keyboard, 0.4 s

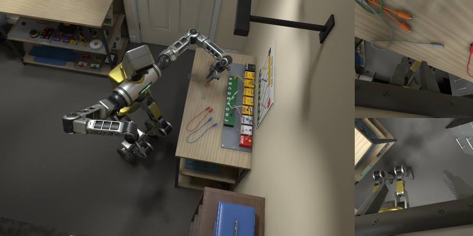R -184 1299 555, 0 100 0, -64 0 -77, 110. L 256 1514 1179, -46 89 -3, 8 0 -100, 26. Base. Camera 1634, 2 87 49, 100 -3 0

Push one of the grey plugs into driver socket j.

L> a9 f7 s20 k1 q24 j3
